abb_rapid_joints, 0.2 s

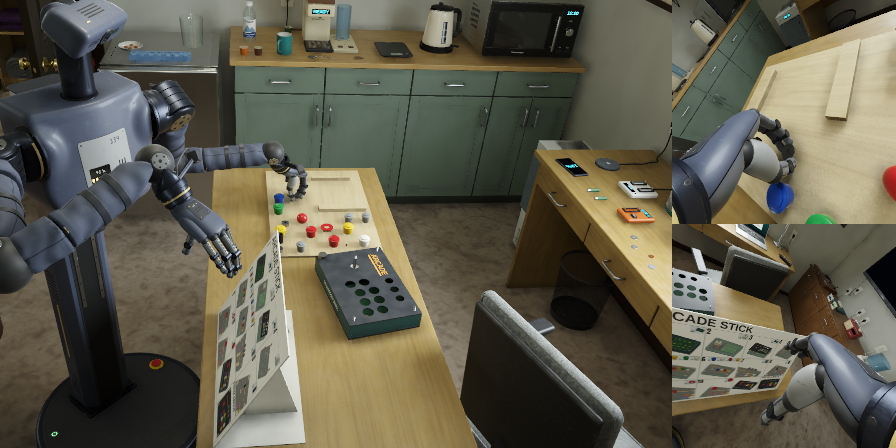R joints 86 29 -70 116 59 -94 65, 499 -34 352, 0 0 -100, 97 26 0, 96, tips 15 -12 123, 21 106 124, 4 106 125, -13 107 122, -28 104 102. L joints -34 17 59 103 12 -69 46, 121 681 26, 0 0 -100, 0 -100 0, 17, tips 15 -28 124, 24 -61 125, 7 -59 125, -10 -40 63, -21 -39 57. Torso joints 768. Base. Camera 1284 -715 1130, -48 68 -55, 79 61 7
T_ROB_R: MoveAbsJ [85.7,29.3,-70.3,116.4,59.3,-93.5,65.4], vmax, fine, tool0;
T_ROB_R: g_MoveTo 96.0;
T_ROB_R: Set_thumb [14.9,-12.1,123.1];
T_ROB_R: Set_index [21.1,105.7,124.2];
T_ROB_R: Set_middle [4.0,106.3,125.3];
T_ROB_R: Set_ring [-12.5,106.7,121.6];
T_ROB_R: Set_little [-28.1,104.4,102.2];
T_ROB_L: MoveAbsJ [-34.2,17.4,59.0,102.9,11.9,-68.9,46.4], vmax, fine, tool0;
T_ROB_L: g_MoveTo 16.8;
T_ROB_L: Set_thumb [15.0,-28.2,123.9];
T_ROB_L: Set_index [23.8,-61.1,125.4];
T_ROB_L: Set_middle [6.5,-58.8,124.6];
T_ROB_L: Set_ring [-9.8,-40.3,63.0];
T_ROB_L: Set_little [-20.8,-39.1,56.9];
Set_torso [767.6];
Set_base [0.0,0.0,0.0];

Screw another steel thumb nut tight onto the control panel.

T_ROB_R: Set_thumb [14.9,-12.0,123.1];
T_ROB_L: MoveAbsJ [-33.9,19.1,59.5,106.7,12.7,-73.9,46.5], vmax, fine, tool0;
T_ROB_L: g_MoveTo 1.4;
T_ROB_L: Set_thumb [16.0,-39.6,120.9];
T_ROB_L: Set_index [22.4,-54.5,123.6];
T_ROB_L: Set_middle [5.5,-53.2,122.6];
T_ROB_L: Set_ring [-9.8,-40.4,60.7];
T_ROB_L: Set_little [-20.6,-39.7,54.8];
